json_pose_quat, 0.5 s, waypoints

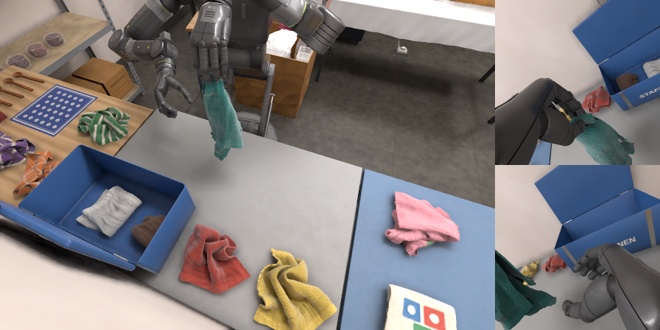R 515 -56 989, 41 82 -41, 90 -44 1, 50, tips 15 14 124, 21 79 125, 4 80 125, -13 80 122, -28 82 109. L 579 85 1174, 17 0 -99, -99 0 -17, 3, tips 13 -41 122, 21 -58 125, 4 -59 125, -12 -53 122, -28 -54 109. Base. Camera 1020 290 1514, -53 -13 -84, -23 97 0
{"right": {"position": [0.515, -0.056, 0.989], "rotation": [0.286, -0.711, -0.445, -0.464], "gripper": 0.050, "thumb": [0.015, 0.014, 0.124], "index": [0.021, 0.079, 0.125], "middle": [0.004, 0.080, 0.125], "ring": [-0.013, 0.080, 0.122], "little": [-0.028, 0.082, 0.109]}, "left": {"position": [0.579, 0.085, 1.174], "rotation": [0.058, -0.705, 0.705, -0.059], "gripper": 0.003, "thumb": [0.013, -0.041, 0.122], "index": [0.021, -0.058, 0.125], "middle": [0.004, -0.059, 0.125], "ring": [-0.012, -0.053, 0.122], "little": [-0.028, -0.054, 0.109]}, "base": [0.000, 0.000, 0.000]}

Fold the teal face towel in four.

{"right": {"position": [0.516, -0.045, 0.990], "rotation": [0.285, -0.712, -0.425, -0.480], "middle": [0.004, 0.079, 0.125]}, "left": {"position": [0.584, 0.092, 1.182], "rotation": [0.062, -0.731, 0.677, -0.058], "gripper": 0.000, "thumb": [0.017, -0.055, 0.117], "index": [0.021, -0.048, 0.122], "middle": [0.005, -0.053, 0.123]}, "base": [-0.001, 0.000, 0.000]}
